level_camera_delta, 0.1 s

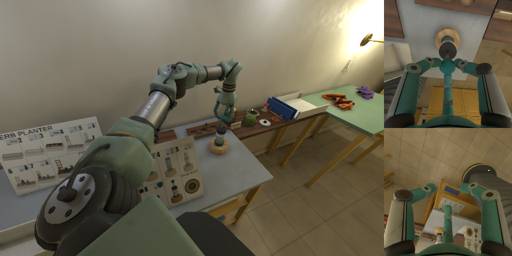R 613 373 40, 0 100 0, -96 0 -29, 55, tips 0 -36 147, 31 18 147, -31 18 147. L 168 419 590, 1 100 -1, 53 1 85, 30, tips 0 22 147, 21 -12 147, -20 -12 147. Base. Head 44 40. Camera 672, 0 65 76, 100 0 0

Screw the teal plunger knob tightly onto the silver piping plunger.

R500500500500500500499t500500500i500500500m500500500 L499501500500500500483t500489495i487507493m512508493
